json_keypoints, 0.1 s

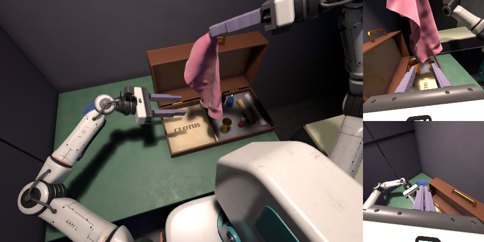R 482 -47 1316, 45 74 -50, 73 -63 -27, 2. L 485 47 1031, 3 -94 -33, -100 -3 0, 54. Base. Camera 81 128 1584, 52 -11 -85, -22 -98 -1
{"right": {"points": [428.1, -135.4, 1376.5, 474.4, -39.9, 1319.5, 490.6, -54.0, 1313.4]}, "left": {"points": [481.3, 160.6, 1070.9, 448.0, 46.2, 1031.3, 522.1, 48.5, 1031.6]}, "base": [0.0, 0.0, 0.000]}

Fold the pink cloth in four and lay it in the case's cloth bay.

{"right": {"points": [427.4, -133.4, 1394.3, 473.5, -37.4, 1337.6, 490.7, -52.5, 1331.2]}, "left": {"points": [492.9, 152.8, 1063.2, 453.2, 38.0, 1029.6, 530.3, 37.1, 1030.0]}}
